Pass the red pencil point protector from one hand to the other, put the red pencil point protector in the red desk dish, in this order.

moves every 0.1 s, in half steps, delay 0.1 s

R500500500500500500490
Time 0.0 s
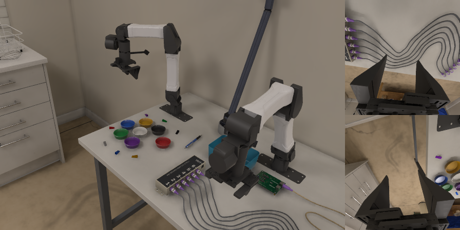C531 R453647605498600501570502429075 L558658414501600502570501429075

R498502492500502500500
R495504478500506500486
R490510453500512500500
R483518423498516499490
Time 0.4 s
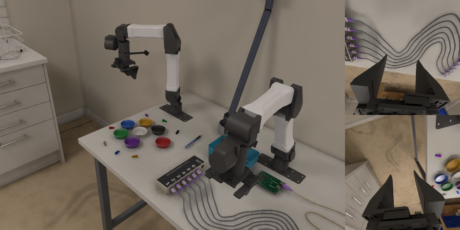C531 R451648601498600501567502426055 L558658414501600502570501429075

R479524400498516499500
R479528393501516498490
R481532390501518498500
R482534388499518497500
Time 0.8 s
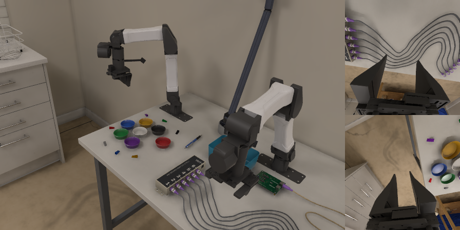C531 R447653580498600501558502419035 L558658414501600502570501429075

R480536392499518497500
R478538398500518500500
R477540399500518500500
R478542398500516500500
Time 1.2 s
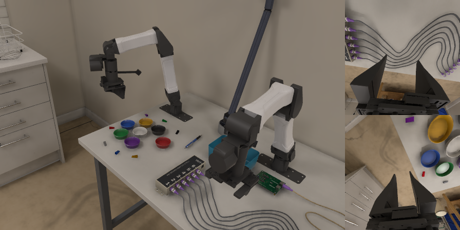C531 R443660559499600502546502411035 L558658414501600502570501429075

R479546400500516500500
R483552401500518500500
R486556419500518500500
R489558440500516500500
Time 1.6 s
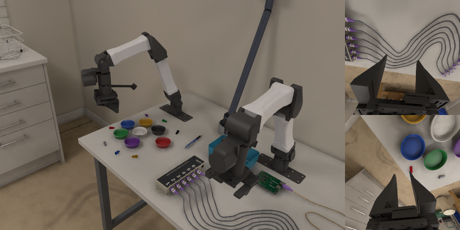C531 R440670541500600500537500407035 L558658414501600502570501429075

R492550464500514500500
R496538483500512500500
R500524496500508500500
hold
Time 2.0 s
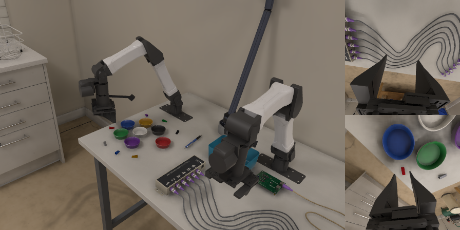C531 R438677537499600500529500404035 L558658414501600502570501429075

R504510498501500498500
hold
R503506499501500498489
R501508498
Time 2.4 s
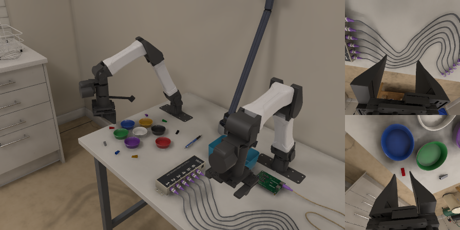C531 R439677536499600500529500404035 L558658414501600502570501429075

R498516499
R496524500499502497500
R498532496
R498534499502502497500
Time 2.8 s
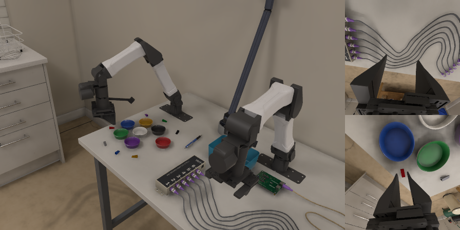C531 R438681536500600500529500404024 L558658414501600502570501429075

R499534502
R500528500
R502520501
hold
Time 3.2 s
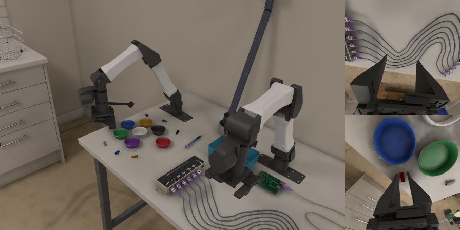C531 R438686536501600501528500404024 L558658414501600502570501429075

R502508501
hold
hold
R502508504501502498495
R503508507
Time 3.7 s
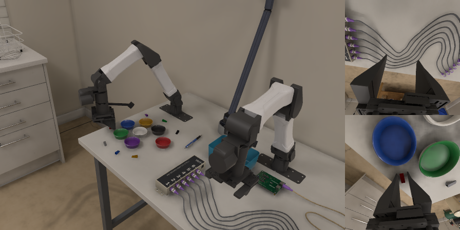C531 R438686536501600500528500404019 L558658414501600502570501429075

R504506505
hold
R503506502501500498489
hold
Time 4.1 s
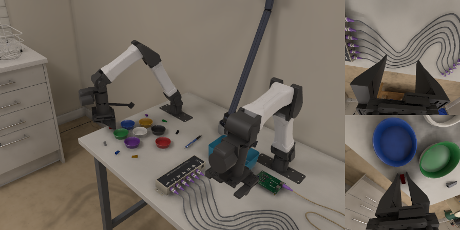C531 R438686536501600501528500404009 L558658414501600502570501429075

hold
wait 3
R502494501492496497500 L496498507505502508493
R504480498484492495500 L490496515509504515485
R514454490474488493500 L483490530512508522500
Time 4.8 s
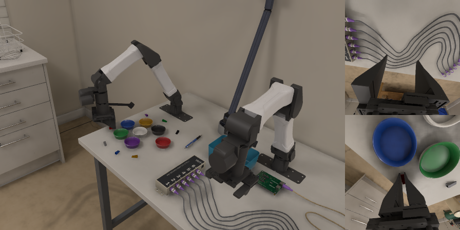C531 R438685536503600497530497405009 L558658415498600504570504428060

R525430480469484492500 L477486540516508527492
R536420471465482492500 L473482545516508530500
R546426463464482493500 L470482550517510533493
R554438461465482492500 L469484551515510531500
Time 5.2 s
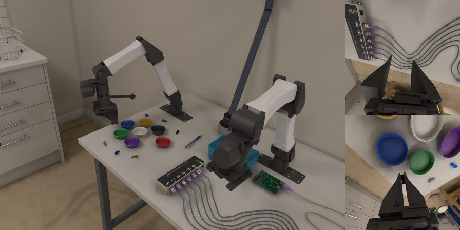C531 R444674532511597477539475411009 L553656423481597515563524426045

R558448462465482492500 L468486553516510530500
R568456458466482490500 L466486552518510531500
R570460457466482490500 L466484549518510531500
R573462457466482490500 L466484549516510530500
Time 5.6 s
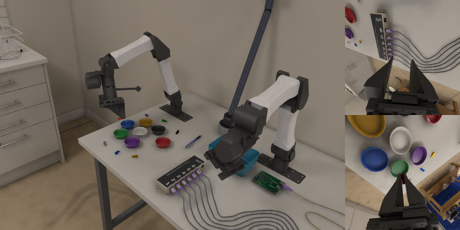C531 R456664524520588457546453425009 L547653433463588529551545427045

R570466455466482490500 L466484552515510531500
R571468453466482490500 L469484551515510531500
R573468450463480490500 L468484549518510531500
R574470448463480490500 L467484548518508531500
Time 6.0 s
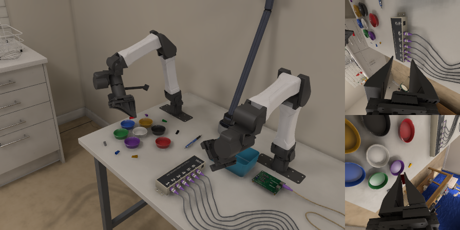C531 R472657513534572439550431447009 L539650443447573543533565431045

R574472445465482492500 L464484548518508531500
R574474448465482492500 L466480549516510530500
R575478451465482492500 L468480549516510530500
R574478452466482490500 L470482550518510531500
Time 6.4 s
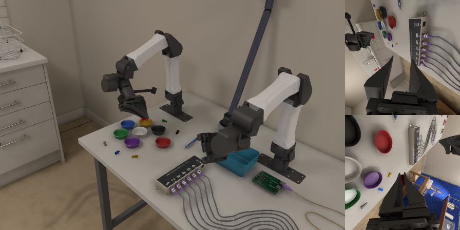C531 R486652503546553429551419472009 L532647453436555554514577438045

R574478452466482490500 L470484547518508531500
R575480454465482492500 L468486546518508531500
R578484453465482492500 L468488546518510531500
R578486450464482489500 L470488547518510531500
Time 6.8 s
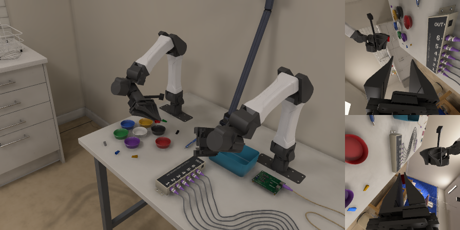C531 R499649494556536426548413495009 L527645460431536562497585447045

R575484451464482489500 L470488547516510530500
R569486456464482489500 L471488545516510530500
R559490464469480489500 L476488541516512530500
R544496476475482491500 L483494530515510524500
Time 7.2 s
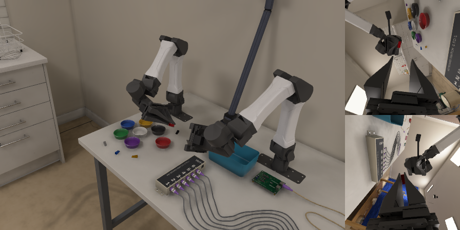C531 R512646484567513426541412522009 L520643469429514569475587457045

R529500488481486492500 L494500520511508517500
R516502498 L500504512506506509500
R508504503 L502504508503504502500
R505502503500498500500
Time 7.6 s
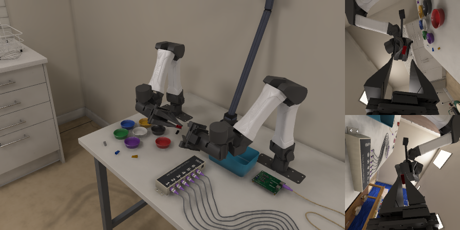C531 R517645481572502430536413535009 L518642472431502573464586464045

R505504503
hold
hold
L498506506
L491506511499504497493
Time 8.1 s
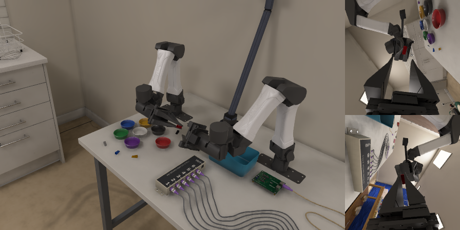C531 R517645481572502430536413535009 L518642472432502573464586464045

L482504517498504496500
L475502520498504496493
L474502521497504498500
L477502521497502498493
